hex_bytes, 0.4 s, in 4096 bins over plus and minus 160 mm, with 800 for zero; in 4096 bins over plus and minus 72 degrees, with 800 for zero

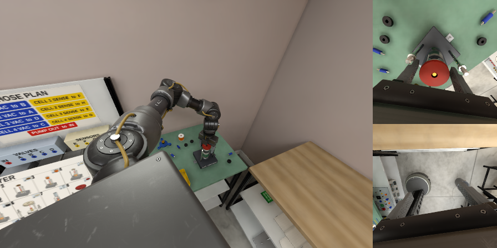R 571 315 -269, 0 100 0, 56 0 -83, 110. L 131 654 517, 0 100 0, 79 0 -61, 74. Head 56 41. Camera 1635, 0 65 76, 100 0 0

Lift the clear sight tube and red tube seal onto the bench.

8008008008008008000008047FC7FA800800800927800800
